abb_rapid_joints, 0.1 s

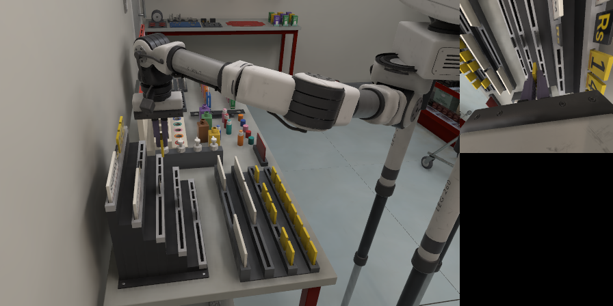R joints -50 105 88 83 74 93 43, 805 70 227, -1 -2 -100, 98 22 -1, 5. Torso joints 665. Base. Camera 610 822 656, 3 -86 -52, -100 -5 3
MoveAbsJ [-50.2,105.0,88.2,83.3,74.3,93.3,43.5], vmax, fine, tool0;
g_MoveTo 5.1;
Set_torso [664.8];
Set_base [0.0,0.0,0.0];

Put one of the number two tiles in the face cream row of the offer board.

MoveAbsJ [-45.0,104.5,89.8,71.8,75.8,94.5,49.8], vmax, fine, tool0;
g_MoveTo 0.2;
